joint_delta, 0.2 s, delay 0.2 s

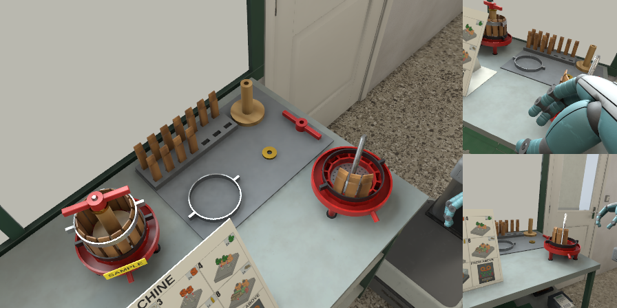R joints 20 -5 39 120 128 -58 -33, 469 2 259, 57 0 -82, 0 -100 0, 27, tips 13 19 105, 20 60 106, 5 59 106. Torso joints 576. Base. Camera 1014 -4 1024, -37 -46 -80, -73 68 -6

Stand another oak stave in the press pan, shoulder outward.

R501499499501501502499501t500499500i500500500m500500500 B500437500
